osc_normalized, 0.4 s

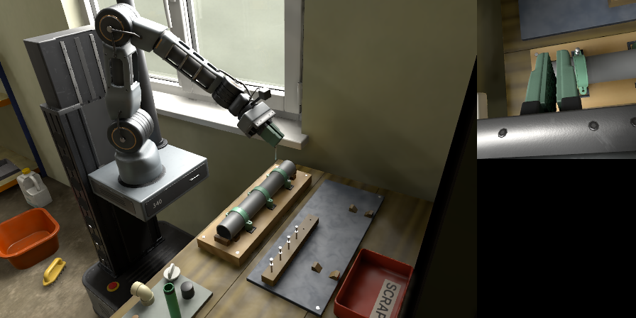R 490 164 149, 82 3 -58, 4 -100 0, 6. Base. Camera 961 -568 612, -55 66 -51, 79 61 -7

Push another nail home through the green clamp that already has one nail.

[-0.019, -0.050, -0.028, 0.000, 0.000, 0.000, 1.00, 0.000, 0.000, 0.000]
